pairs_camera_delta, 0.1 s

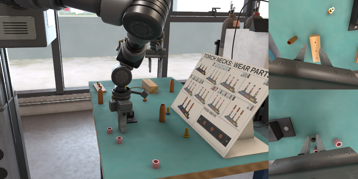R -46 145 841, 0 95 31, 34 29 -89, 20. L 116 -108 1242, 0 95 31, -99 -3 10, 42. Base. Camera 414, 1 -95 -31

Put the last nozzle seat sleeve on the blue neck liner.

R: position x=+0 y=-9 z=-2 grip=-4 | L: position x=+0 y=+0 z=+0 | base forward=+0 left=+0 turn_left=+0.0
